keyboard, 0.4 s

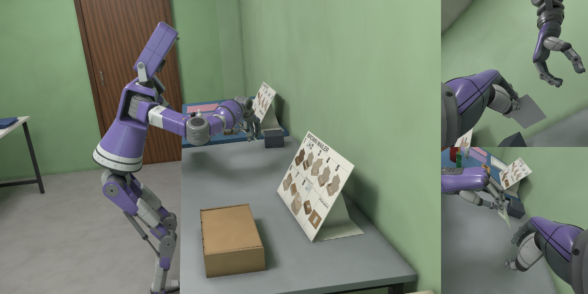R 99 600 1853, 0 100 0, 45 0 89, 39, tips 15 20 124, 21 73 126, 4 74 125, -12 74 122. L 55 593 1982, 88 47 11, -46 88 -6, 0, tips 15 -43 124, 22 -53 125, 4 -54 125, -12 -48 121. Base. Camera 779, -3 33 95, 100 9 0

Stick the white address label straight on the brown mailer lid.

R> d4 q2 L> a3 s13 thumb 1 1 1 index -1 1 0 middle 1 1 0
